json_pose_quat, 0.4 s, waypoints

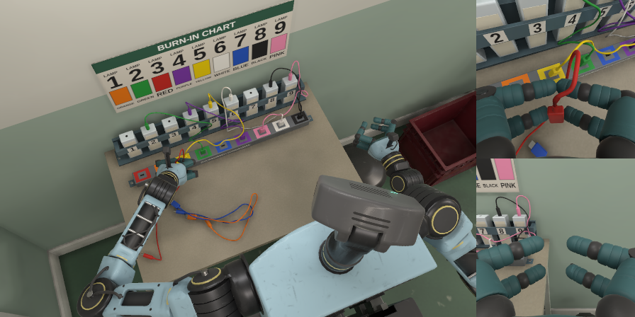R 420 -362 978, 100 1 -8, 1 -100 0, 21, tips 19 -19 109, 19 19 109, -19 19 109, -19 -19 109. L 529 206 910, 61 -33 -72, -37 -92 11, 0, tips 19 8 106, 19 -7 106, -19 -14 108, -19 15 108. Base. Camera -37 220 2125, 39 -14 -91, -37 -93 -1
{"right": {"position": [0.420, -0.362, 0.978], "rotation": [0.001, -0.736, -0.003, -0.677], "gripper": 0.021, "thumb": [0.019, -0.019, 0.109], "index": [0.019, 0.019, 0.109], "middle": [-0.019, 0.019, 0.109], "ring": [-0.019, -0.019, 0.109]}, "left": {"position": [0.529, 0.206, 0.910], "rotation": [0.119, 0.915, -0.159, 0.351], "gripper": 0.000, "thumb": [0.019, 0.008, 0.106], "index": [0.019, -0.007, 0.106], "middle": [-0.019, -0.014, 0.108], "ring": [-0.019, 0.015, 0.108]}, "base": [0.000, 0.000, 0.000]}

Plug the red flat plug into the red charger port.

{"right": {"position": [0.420, -0.363, 0.978], "rotation": [0.001, -0.737, -0.002, -0.676]}, "left": {"position": [0.570, 0.275, 0.924], "rotation": [0.073, 0.842, -0.068, 0.530], "thumb": [0.019, -0.003, 0.097], "index": [0.019, 0.007, 0.092], "middle": [-0.019, 0.005, 0.092], "ring": [-0.019, -0.004, 0.093]}}
